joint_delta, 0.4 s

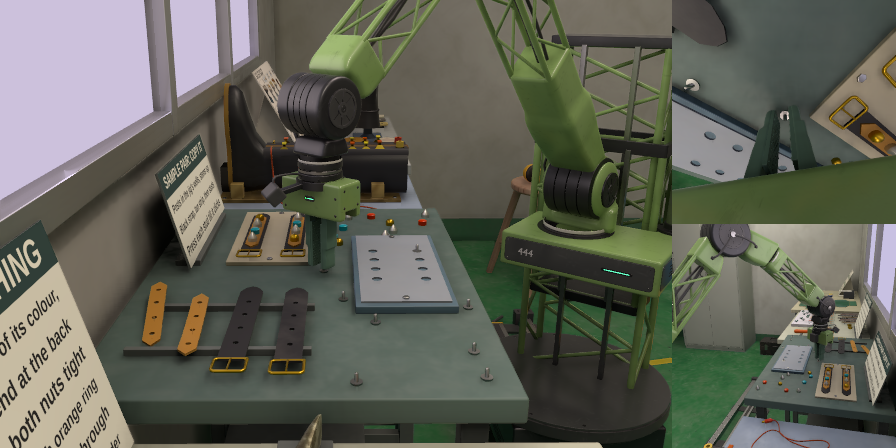R joints 6 37 94 0 50 -6, 884 -91 808, 0 0 -100, -1 -100 0, 14. Torso joints 403. Base. Camera 1618 527 1181, -74 -60 -30, -63 78 0

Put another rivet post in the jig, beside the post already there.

R500503504500493500499 B500500500
